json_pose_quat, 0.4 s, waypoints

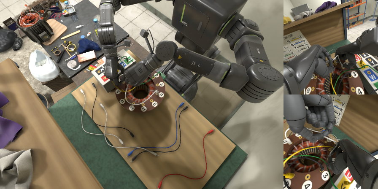R 547 -27 181, -19 34 -92, 88 47 -1, 1, tips 18 34 106, 19 56 108, 6 45 63, -10 43 56, -22 42 51. L 538 14 258, 16 -38 -91, -99 0 -17, 0, tips 18 -40 107, 20 -51 108, 6 -45 63, -10 -43 56, -22 -42 51. Base. Camera 687 294 832, -23 -29 -93, -74 67 -2
{"right": {"position": [0.547, -0.027, 0.181], "rotation": [0.170, -0.504, -0.841, -0.099], "gripper": 0.001, "thumb": [0.018, 0.034, 0.106], "index": [0.019, 0.056, 0.108], "middle": [0.006, 0.045, 0.063], "ring": [-0.010, 0.043, 0.056], "little": [-0.022, 0.042, 0.051]}, "left": {"position": [0.538, 0.014, 0.258], "rotation": [0.076, 0.681, -0.702, 0.196], "gripper": 0.000, "thumb": [0.018, -0.040, 0.107], "index": [0.020, -0.051, 0.108], "middle": [0.006, -0.045, 0.063], "ring": [-0.010, -0.043, 0.056], "little": [-0.022, -0.042, 0.051]}, "base": [0.000, 0.000, 0.000]}

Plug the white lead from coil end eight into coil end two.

{"right": {"position": [0.543, -0.029, 0.163], "rotation": [0.175, -0.505, -0.840, -0.093], "gripper": 0.000, "thumb": [0.021, 0.062, 0.087], "index": [0.025, 0.030, 0.088], "ring": [-0.010, 0.044, 0.056], "little": [-0.021, 0.040, 0.052]}, "left": {"position": [0.539, 0.014, 0.257], "rotation": [0.073, 0.682, -0.702, 0.195], "gripper": 0.001, "thumb": [0.020, -0.057, 0.095], "index": [0.022, -0.035, 0.096]}, "base": [0.000, 0.000, -0.001]}
